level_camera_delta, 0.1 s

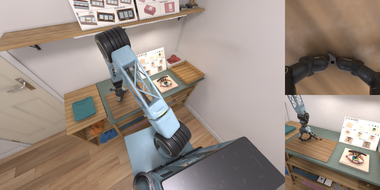R -231 886 602, 0 100 0, 19 0 98, 15, tips 0 -20 158, 30 124 157, 0 18 160, -30 122 159. Camera 904, 0 81 59, 100 0 0

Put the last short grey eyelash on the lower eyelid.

R500500500500500500492t500505500i500500500m500495500r500503498
